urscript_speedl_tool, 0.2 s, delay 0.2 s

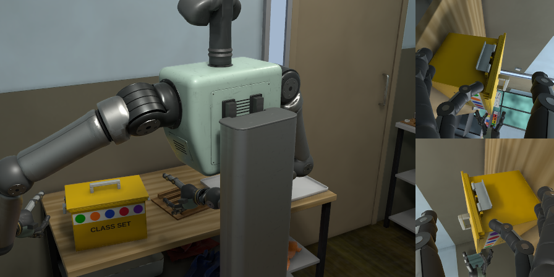R -146 787 1514, -73 27 63, 20 96 -17, 126, tips 0 -76 145, 23 74 147, 0 74 147, -23 12 148. L -589 783 1359, 19 25 95, 5 -97 24, 126, tips 0 75 145, 23 -74 147, 0 -74 147, -23 -8 147. Base. Camera 963, 0 35 94, 100 1 0

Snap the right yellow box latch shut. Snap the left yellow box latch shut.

speedl(in_tool([0.006, 0.038, 0.142, 0.00, 0.04, 0.01]), a=5) # right
rq_move(0) # right
set_thumb([0.000, 0.000, 0.000]) # right
set_index([0.000, 0.000, 0.000]) # right
set_middle([0.000, 0.000, 0.000]) # right
set_ring([0.000, 0.000, 0.000]) # right
speedl(in_tool([-0.001, -0.044, 0.131, 0.04, 0.00, 0.00]), a=5) # left
rq_move(0) # left
set_thumb([0.000, 0.000, 0.000]) # left
set_index([0.000, 0.000, 0.000]) # left
set_middle([0.000, 0.000, 0.000]) # left
set_ring([0.000, 0.000, 0.000]) # left
set_base([0.000, 0.000, 0.00])
